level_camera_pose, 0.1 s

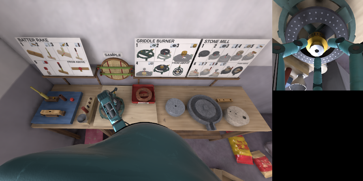R -218 777 378, 0 100 0, 31 0 -95, 50, tips 0 -33 152, 29 17 153, -29 17 152. Base. Camera 1715, 0 84 55, 100 0 0
R446694344500600500531500405050t500500500i500500500m500500500 B500500500

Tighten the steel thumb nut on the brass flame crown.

R446694344500600500531500405043t500505500i495497500m504497500
